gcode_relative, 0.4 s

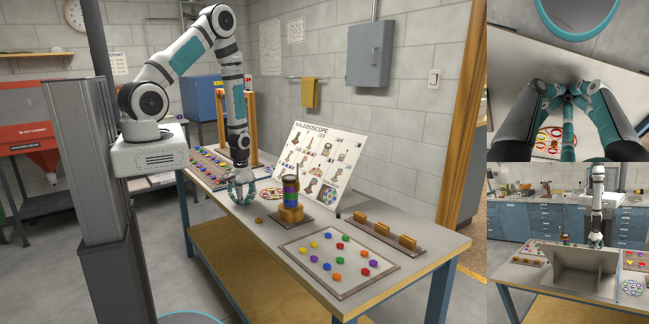R 371 139 11, -1 0 -100, 41 91 -1, 23, tips 0 -20 145, 18 -6 145, 12 16 145, -11 16 145, -18 -6 145. Base. Camera 121 -896 535, 23 92 -32, 96 -26 -6

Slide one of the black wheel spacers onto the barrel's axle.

G91 G1 X0.1 Y-0.8 Z-1.5 A0.3 B-0.2 C0.4 S14.9
M100 (thumb) 0.0 6.7 0.2
M100 (index) -6.3 1.9 0.1
M100 (middle) -3.3 -4.0 0.3
M100 (ring) 2.5 -4.4 0.2
M100 (little) 6.1 1.3 0.1
